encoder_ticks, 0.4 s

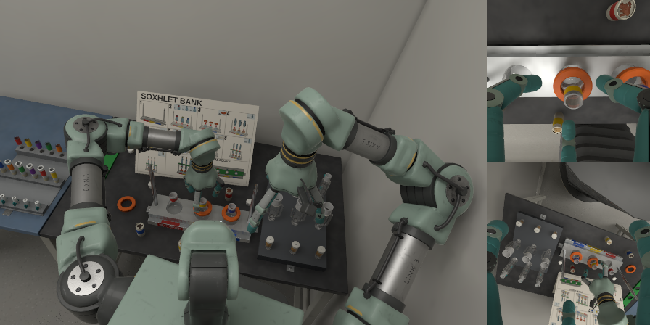R joints 117 18 -64 111 -107 142 141, 310 -51 431, 0 0 -100, 0 100 0, 142, tips 0 -82 147, 71 41 147, -71 41 147. L joints 95 41 -102 108 -118 96 -14, 477 193 119, 0 0 -100, 63 -78 0, 71, tips 0 44 146, 37 -22 146, -38 -22 146. Torso joints 341. Base. Camera -122 -49 1008, 66 14 -74, 31 -95 10
3377,2253,1325,3309,833,3659,3649,142,0,-82,147,71,41,147,-71,41,147,3129,2509,884,3272,700,3141,1894,71,0,44,146,37,-22,146,-38,-22,146,341,0,0,2048

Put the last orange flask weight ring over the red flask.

3377,2253,1325,3308,833,3659,3649,142,0,-82,147,71,41,147,-71,41,147,3204,2566,862,3156,755,3187,1690,73,0,45,146,38,-22,146,-39,-22,146,341,0,0,2048
